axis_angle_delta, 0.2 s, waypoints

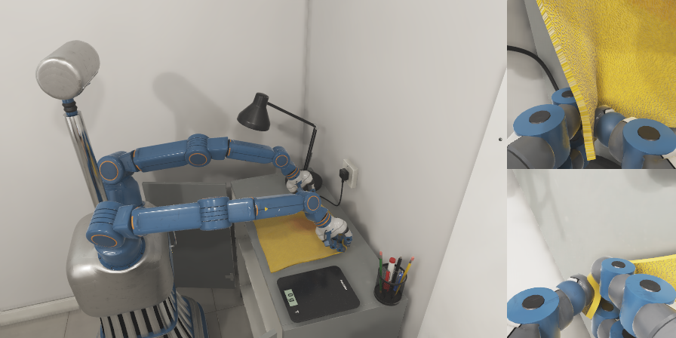R 776 -286 851, 58 -20 -79, -67 43 -60, 0, tips 0 -9 116, 16 9 120, -18 7 119. L 764 4 856, 54 -15 -83, -82 11 -56, 0, tips 0 8 116, 18 -8 120, -18 -9 120. Camera 273 -1136 1760, 19 82 -53, 97 -24 -4

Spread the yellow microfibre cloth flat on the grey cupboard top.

right position: 0.0 -0.2 0.6; rotation: 0.15 -0.99 0.00 0.7; gripper: 3.0; thumb: 0.0 -2.0 0.0; index: -0.1 1.8 -0.2; middle: 0.3 2.0 -0.2
left position: 0.0 0.2 0.2; rotation: -0.63 0.78 -0.06 0.3; gripper: 2.9; thumb: 0.0 2.1 0.0; index: -0.3 -1.9 -0.1; middle: 0.2 -1.8 -0.2
